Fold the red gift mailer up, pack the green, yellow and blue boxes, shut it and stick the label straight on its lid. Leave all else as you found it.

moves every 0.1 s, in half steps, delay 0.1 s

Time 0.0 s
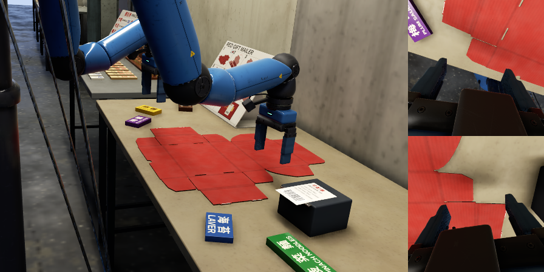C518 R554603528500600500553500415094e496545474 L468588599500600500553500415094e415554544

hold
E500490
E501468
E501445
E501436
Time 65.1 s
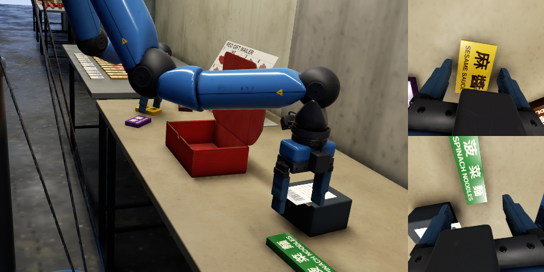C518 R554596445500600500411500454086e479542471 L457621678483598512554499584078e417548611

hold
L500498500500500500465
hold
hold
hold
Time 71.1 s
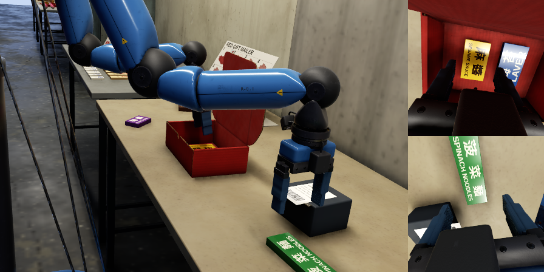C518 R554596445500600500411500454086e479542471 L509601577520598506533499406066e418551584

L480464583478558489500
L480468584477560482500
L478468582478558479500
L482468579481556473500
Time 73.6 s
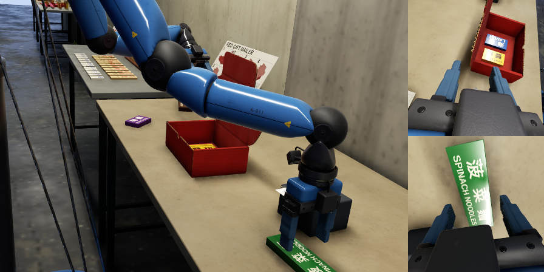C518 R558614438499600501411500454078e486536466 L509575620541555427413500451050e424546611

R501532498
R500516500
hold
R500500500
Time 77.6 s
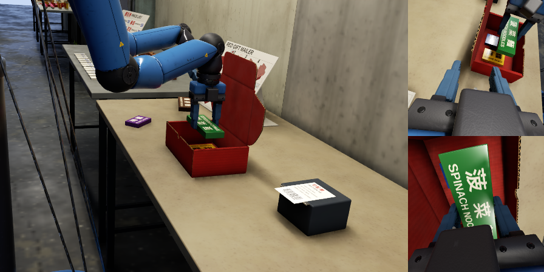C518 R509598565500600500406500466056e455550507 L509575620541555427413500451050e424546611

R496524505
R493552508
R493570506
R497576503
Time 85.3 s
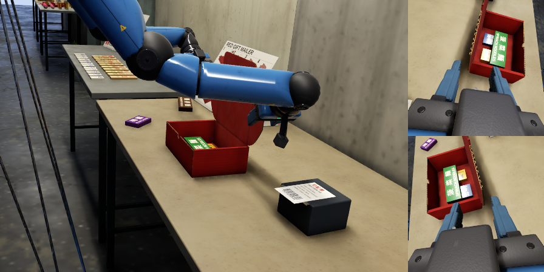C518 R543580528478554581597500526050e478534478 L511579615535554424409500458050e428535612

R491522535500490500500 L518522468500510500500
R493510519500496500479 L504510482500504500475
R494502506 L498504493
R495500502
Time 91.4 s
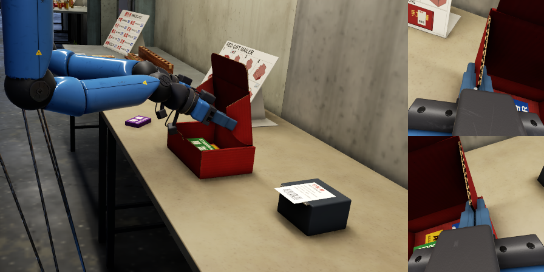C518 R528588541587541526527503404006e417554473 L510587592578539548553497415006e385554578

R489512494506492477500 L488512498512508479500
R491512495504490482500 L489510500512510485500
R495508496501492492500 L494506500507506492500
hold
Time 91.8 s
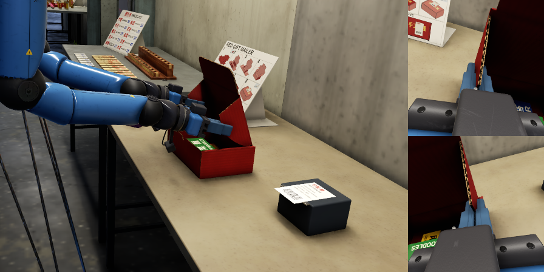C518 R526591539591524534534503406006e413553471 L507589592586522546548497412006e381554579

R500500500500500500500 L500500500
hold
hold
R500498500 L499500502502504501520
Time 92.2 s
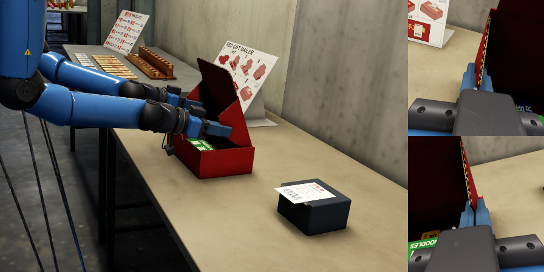C518 R525591539591523535535503406006e413553471 L507590591587521545547497412006e380554579

L494498500504506501500
L467492486
L440484472502502501540
L436470464504504501540
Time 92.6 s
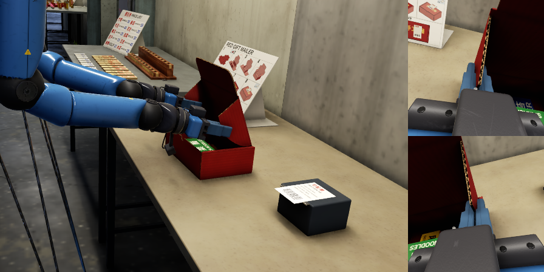C518 R526591539591523535535503406006e413553471 L503589591587522544545499411006e377554580

L447458466509508505540
L474436467522514515537
L501416468534520523500
L514408467539524527500
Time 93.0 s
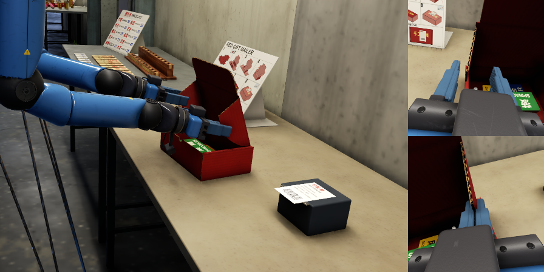C518 R525591539591523535535503406006e413553471 L492580583589523540538510408059e366552584

L519408464541526528500
L526410463540526530500
L538414467539526533500
L546420472538526535500
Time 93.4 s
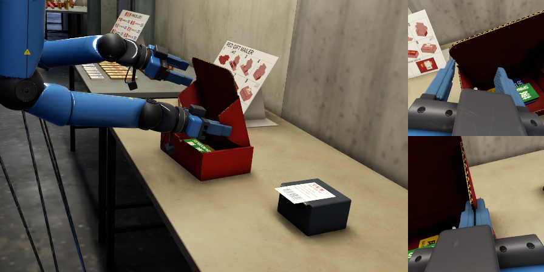C518 R525591539591523535535503406006e413553471 L496559575590532531515544411067e369553583

L556426476539526538500
L565434479540528542500
L569454487542528543500
L567474490542528543500
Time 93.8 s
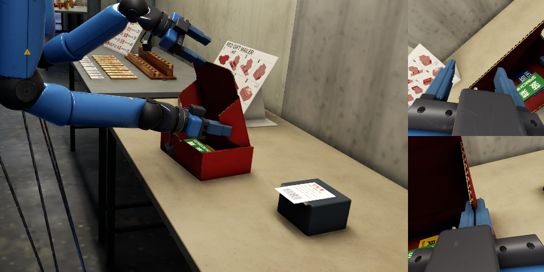C518 R525591539591523535535503406006e413553471 L508543569583549525481567429067e393553575

L560496492540526542500
L551512495536524541500
L536518494530522534500
L522518493521518525500
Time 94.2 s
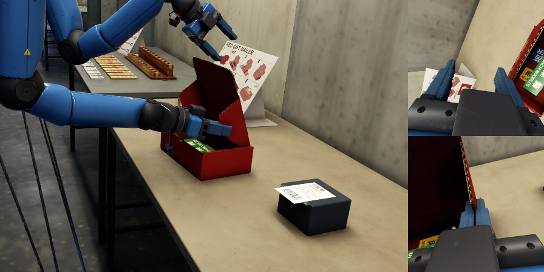C518 R525591539591523535535503406006e413553470 L522541567569567527446573458067e417547569

L510512497510510512500
L503504499503502503500
hold
L500500500500500500500
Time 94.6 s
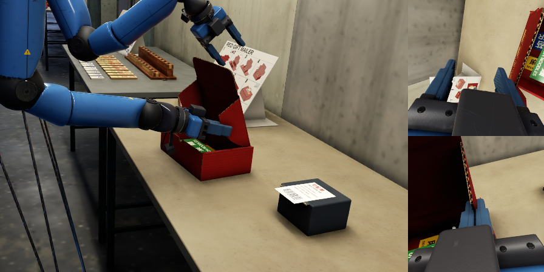C518 R525591539591523535535503406006e413553471 L525544566563572529435570470067e422545567

hold
R499508496502502494500
R495512496506502489500
R495516496507500488500
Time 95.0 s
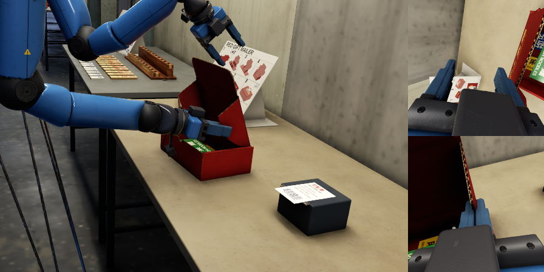C518 R525591539592519535535503406006e413553471 L525544566563572529435570470067e422545567

R492518497507500488500
R492520497505498493500
hold
hold
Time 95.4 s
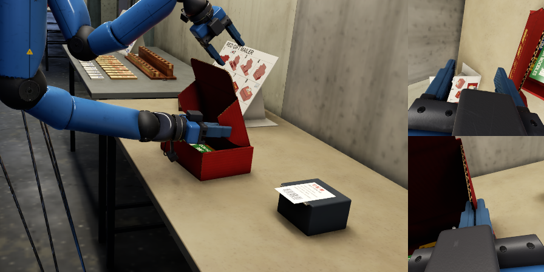C518 R525591539593509536536505407006e414553472 L524544566564572529435570470067e422544567

hold
R495518496494502511500 L490486505488488487472
R496512499490502516500 L473472509476476472500
R497508501490500516500 L454476509469470461500
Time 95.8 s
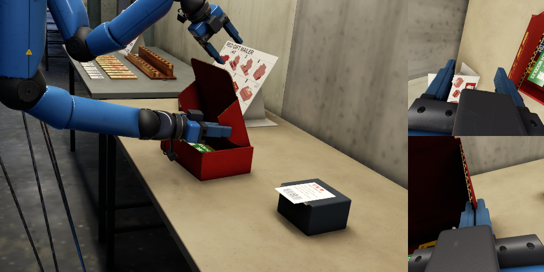C518 R525591538593514535535504406006e414553471 L522541567567569528442572462067e421545568

R499504502493498512500 L440488508463468457500
R499502502 L428510510460466453500
R499502502499500504500 L422536514460468453500
L424562521460470453500
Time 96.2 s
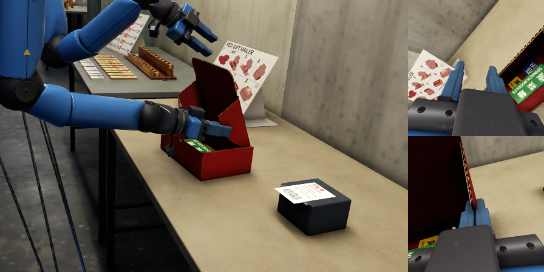C518 R525591539591521535535503406006e413553470 L508541569580552529480569431039e401552572

L428580527459472455500
R500502500 L441594534457474461500
L453602540455478467500
L463606544455480471500
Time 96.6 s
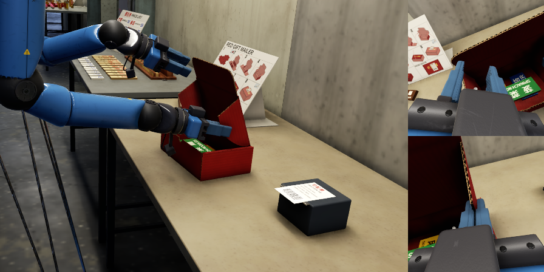C518 R525591539591522535535503406006e413553471 L494559575588535533515544412039e371553583

L470604542455482477500
L479590535461484484500
L486570527470488489500
L493542514481494493500
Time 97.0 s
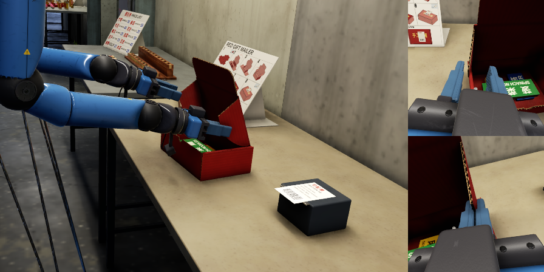C518 R525591539591522535535503406006e413553470 L488581584589531534532512406039e360550585

L496514505
hold
L500500500
L504502501500500500496
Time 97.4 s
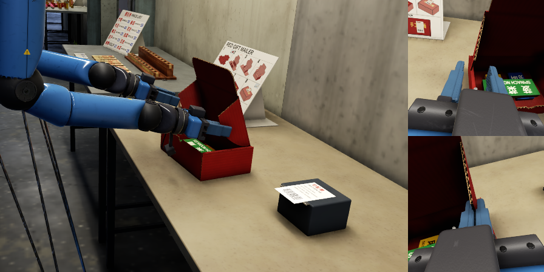C518 R525591539591522535535503406006e413553470 L487584585589531534533506406039e358550585

L524508511502502501500
L549516522504506501490
L557520525502506501500
L552518521502504501479
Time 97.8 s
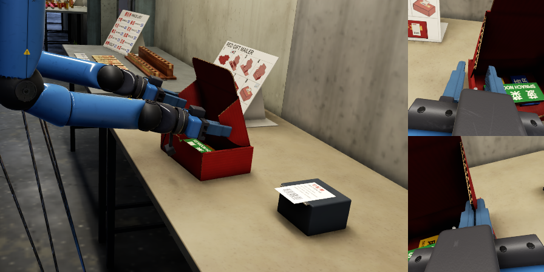C518 R525591539591522535535503406006e413553470 L494587588590531532531508405030e363551582

L538512514
L523506508499502502484
L509504503
hold
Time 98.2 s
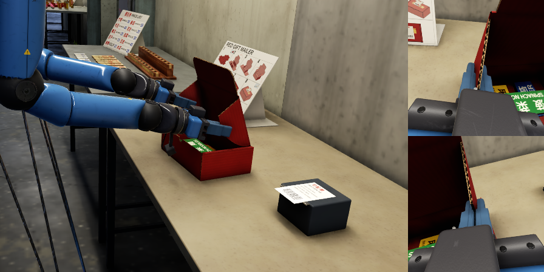C518 R525591539591522535535503406006e413553470 L501589591590531530529508405007e370553579

hold
hold
R502500501496500505500 L505500498495492502500
R506494502494500511500 L508498496489484507500
R508492503493500514500 L511496493486478508500
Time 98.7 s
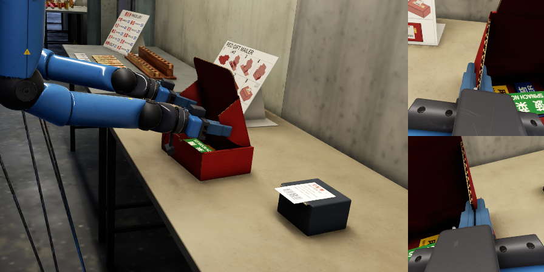C518 R525591539591523535535503406006e413553471 L501589591589532532532507405006e371553579

R508490503493500514500 L512496491485472507500
R507492505494500511500 L512496491485470505500
R505494504496498505500 L510498491489470500500
R501498503500498500500 L505500491493472495500
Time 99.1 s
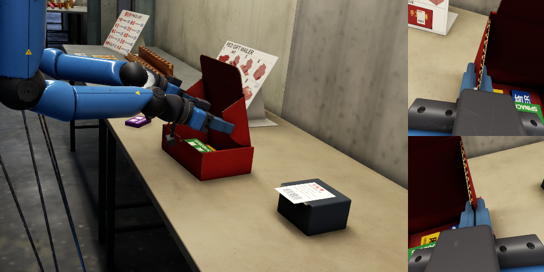C518 R527589539588534533534501406006e414554471 L504587590579542545550499414006e379554579

R496504499505500491500 L498506493500484489500
R492508497508500484500 L492510493506496483500
R491510497508500484500 L489510496508500484500
R491510497507500486500 L491510497507502486500
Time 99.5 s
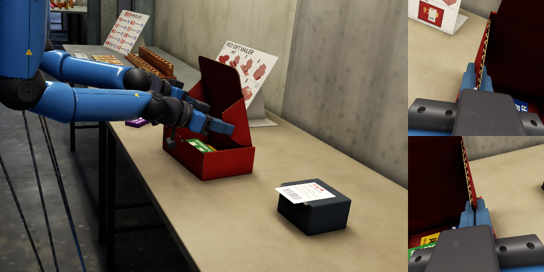C518 R527590539590528534535502406006e413553471 L504588588575536555561494421006e384554578

R492512497507500486500 L491510497507502486500
R492514497508500484500 L491512497509504486500
R494514498508500484500 L492512497512506485500
R496508501507500486500 L492512497509506488500
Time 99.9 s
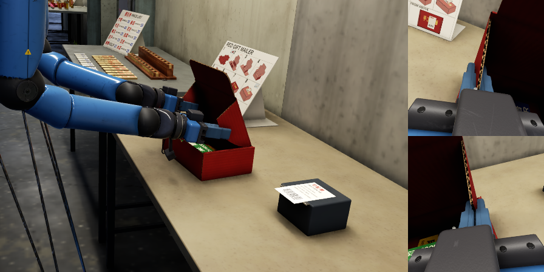C518 R525593538592515535535504406006e413553471 L502590588580523556558493419006e382554579

R497502501505498493500
R497500501
R500500500500500500500 L498502499498500499500
hold
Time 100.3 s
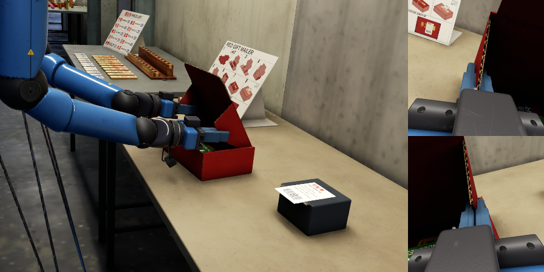C518 R524594538593508536536505407006e414554472 L501592587582516554556494417006e382554579

R500498500
hold
hold
L500500500500500500500
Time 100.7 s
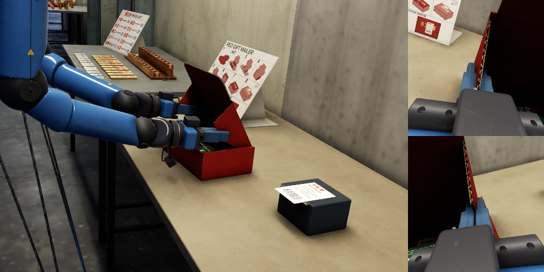C518 R524594538593508536536505407006e414554472 L501592587582516555556494417006e382554579

hold
hold
hold
L500500500500500500526
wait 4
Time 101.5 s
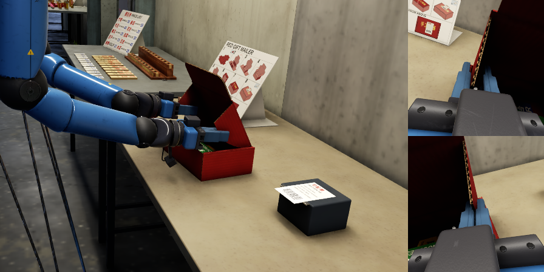C518 R524594538593508536536505407006e414554472 L501592587582516555556494417028e382554579

hold
L493498495
L465494479500502500500
L439488463501504503535
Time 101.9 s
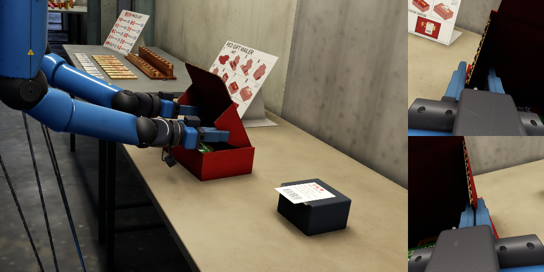C518 R524594538593508536536505407006e414554472 L501592587582516555556494417032e381554579

L439474463504504508500
L455458471510504514500
L478434484518508528500
L497414490524514539500
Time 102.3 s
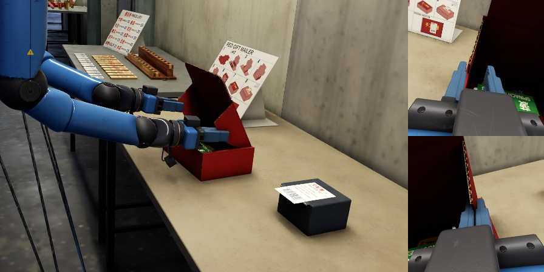C518 R524594538593508536536505407006e414554472 L488586579583519553554500416032e372553584

L502404490529518543500
L501402485533520544500
L507404481533524544500
L522408476535530545500
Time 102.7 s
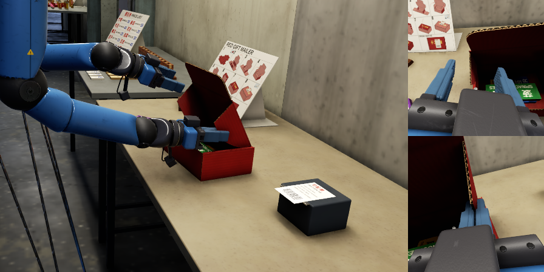C518 R524594538593508536536505407006e414554472 L488566577581535548537533413067e370553585

L539418474537536543500
L555432473538540542500
L565448475539540540500
L572464477539542538500
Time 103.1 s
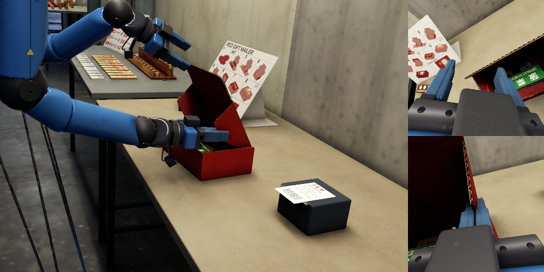C518 R524594538593508536536505407006e414554472 L496547571578550538498562422067e384554578

L571482479540540536500
L564500476542536532500
L552510474540530530500
L535512474534520523500
